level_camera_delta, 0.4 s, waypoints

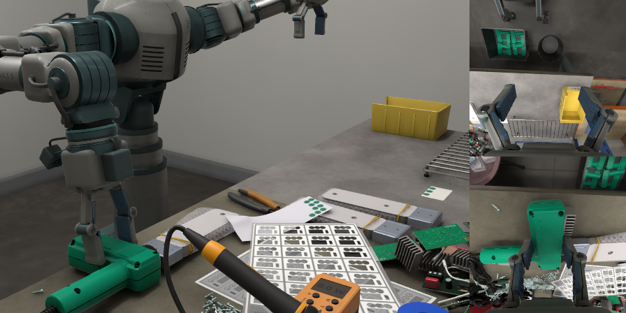R -164 331 641, 12 98 -13, 54 5 84, 47. L 188 134 1383, 1 100 0, 59 0 81, 96. Base. Camera 375, 0 31 95, 100 0 0

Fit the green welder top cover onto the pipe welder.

R500500500501501499515 L500500500500500501500 B500500500
